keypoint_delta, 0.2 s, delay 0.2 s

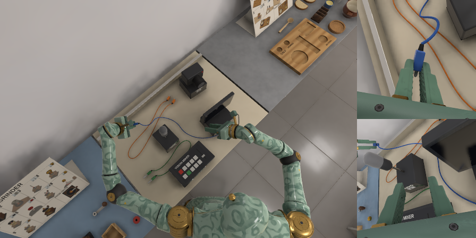R 117 1058 329, -78 54 31, 61 53 59, 35. L -297 1129 374, 34 83 44, 15 41 -90, 11. Base. Camera 2129, -4 94 34, 100 4 0

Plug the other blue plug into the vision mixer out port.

R477464501485468486472483482 L571458517523478523535481500 B500500500
